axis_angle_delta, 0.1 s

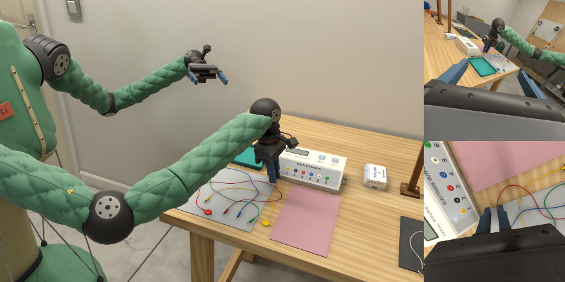R 887 207 33, 22 -4 -97, -26 -97 -2, 16. L 567 537 178, 63 -77 -8, -76 -63 14, 110. Camera 1003 -711 693, -28 81 -51, 94 33 0

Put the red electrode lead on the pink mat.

right position: -0.3 -0.1 -0.4; rotation: 0.17 0.90 -0.39 7.6
left position: 0.0 0.0 0.0; rotation: 0.40 -0.90 0.18 0.1
